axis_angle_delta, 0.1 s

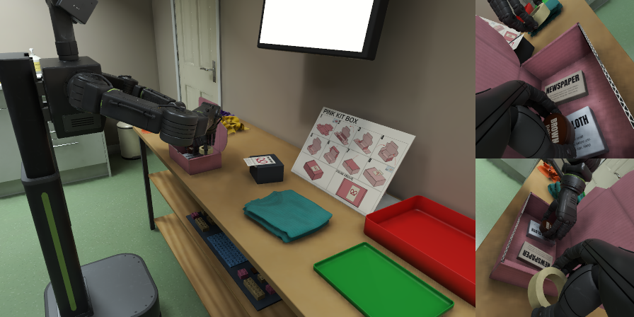R 476 -137 878, 0 0 -100, 33 94 0, 47, tips 13 7 104, 17 66 105, 2 67 104, -10 62 102, -23 63 92. L 492 52 804, 0 0 -100, -36 93 0, 37, tips 13 -12 104, 18 -60 105, 3 -63 105, -10 -58 102, -23 -74 92. Base. Camera -45 -1290 1379, 46 79 -40, 86 -51 0

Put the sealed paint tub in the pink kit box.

right position: 0.0 0.1 0.0; rotation: -0.47 -0.44 0.76 0.4; gripper: 3.2; thumb: -0.1 1.3 -0.1; index: 0.1 -0.7 -0.1; middle: 0.1 -0.3 -0.1; ring: 0.0 -0.2 -0.1; little: 0.0 0.0 0.0
left position: -0.1 0.0 -0.5; rotation: 0.08 -0.84 0.54 0.2; gripper: 2.3; thumb: 0.0 -1.2 -0.1; index: 0.0 0.6 -0.1; middle: 0.0 0.5 -0.1; ring: 0.0 0.1 0.0; little: 0.0 -0.1 -0.1
base: 0.0 0.0 0.0
